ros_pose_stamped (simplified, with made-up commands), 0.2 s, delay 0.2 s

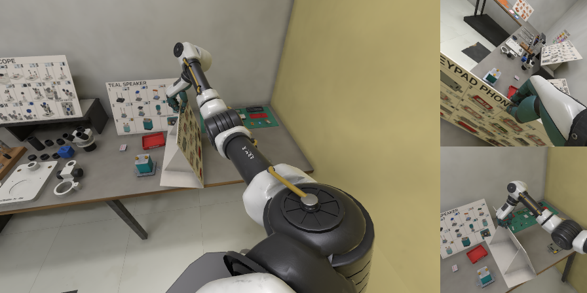R 600 -418 285, 0 -1 -100, 63 77 0, 0, tips 15 35 124, 21 47 124, 4 47 124, -13 48 121, -27 52 108. Base. Head -48 45. Camera 48 -65 703, 47 -52 -71, -74 -67 0
pose: {position: {x: 0.6001, y: -0.4181, z: 0.2850}, orientation: {x: 0.336, y: 0.942, z: -0.003, w: 0.002}}
gripper: {position: 0.0000}
thumb: {thumb_x: 0.0147, thumb_y: 0.0347, thumb_z: 0.1242}
index: {index_x: 0.0206, index_y: 0.0467, index_z: 0.1244}
middle: {middle_x: 0.0039, middle_y: 0.0471, middle_z: 0.1238}
ring: {ring_x: -0.0129, ring_y: 0.0475, ring_z: 0.1215}
little: {little_x: -0.0271, little_y: 0.0516, little_z: 0.1083}
base: {forward: 0.0000, left: 0.0000, turn_left: 0.000}
head: {pan: -0.838, tilt: 0.785}

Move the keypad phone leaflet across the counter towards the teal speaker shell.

pose: {position: {x: 0.6191, y: -0.3936, z: 0.2706}, orientation: {x: 0.336, y: 0.942, z: -0.001, w: 0.001}}
thumb: {thumb_x: 0.0175, thumb_y: 0.0683, thumb_z: 0.1081}
index: {index_x: 0.0183, index_y: 0.0245, index_z: 0.1127}
middle: {middle_x: 0.0048, middle_y: 0.0401, middle_z: 0.1198}
ring: {ring_x: -0.0117, ring_y: 0.0443, ring_z: 0.1199}
little: {little_x: -0.0272, little_y: 0.0522, little_z: 0.1090}
base: {forward: -0.0001, left: -0.0002, turn_left: 0.000}
